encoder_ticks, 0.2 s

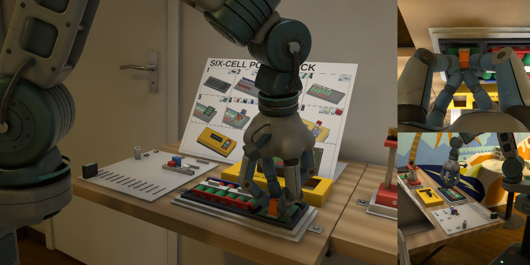R joints 63 9 14 113 -14 44 -86, 322 -488 849, 21 -7 -97, 88 44 16, 11, tips 0 -20 156, 23 0 156, 0 10 151, -13 0 152. Torso joints 490. Base. Camera -248 -485 1095, 94 23 -24, 24 -97 2
2759,2146,2211,3331,1884,2551,1067,11,0,-20,156,23,0,156,0,10,151,-13,0,152,490,0,0,2048

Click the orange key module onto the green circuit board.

2759,2146,2210,3329,1884,2553,1069,31,0,-29,157,32,0,157,0,24,155,-24,0,155,490,0,0,2048
